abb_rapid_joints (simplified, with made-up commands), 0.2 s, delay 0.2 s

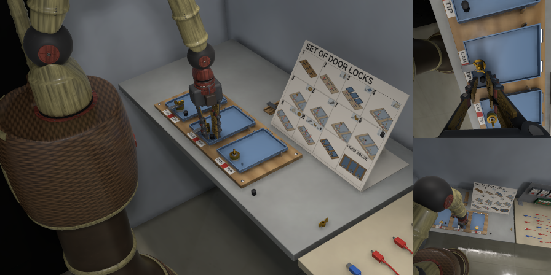R joints 4 17 49 103 -1 11 83, 443 -28 871, 0 0 -100, 100 7 0, 22. Torso joints 349. Base. Camera 86 -1443 1959, 19 77 -61, 95 -31 -10
MoveAbsJ [3.9,16.7,49.3,102.5,-1.0,11.0,83.2], v10, fine, tool0;
g_MoveTo 22.3;
Set_torso [349.3];
Set_base [0.0,0.0,0.0];

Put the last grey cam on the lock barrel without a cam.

MoveAbsJ [4.1,15.0,48.5,103.7,1.0,12.3,80.5], v40, fine, tool0;
g_MoveTo 58.2;
Set_base [0.1,0.0,0.0];
